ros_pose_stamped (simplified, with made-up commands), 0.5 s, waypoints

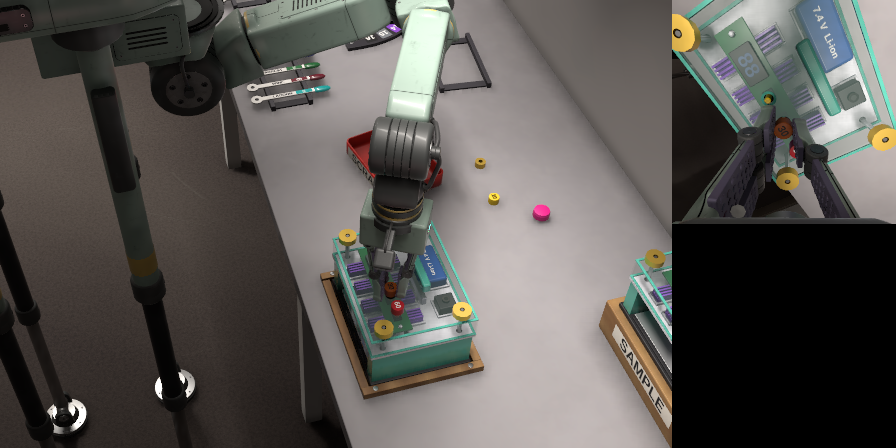R 421 -402 129, 0 0 -100, 86 -51 0, 16. Base. Camera 110 -1181 1135, 20 66 -73, 96 -28 0
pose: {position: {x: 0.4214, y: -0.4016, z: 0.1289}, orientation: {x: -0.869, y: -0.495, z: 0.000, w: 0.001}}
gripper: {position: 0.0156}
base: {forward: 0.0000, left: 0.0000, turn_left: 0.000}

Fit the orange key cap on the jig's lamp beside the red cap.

pose: {position: {x: 0.4213, y: -0.4017, z: 0.1180}, orientation: {x: -0.869, y: -0.495, z: 0.001, w: 0.001}}
gripper: {position: 0.0096}
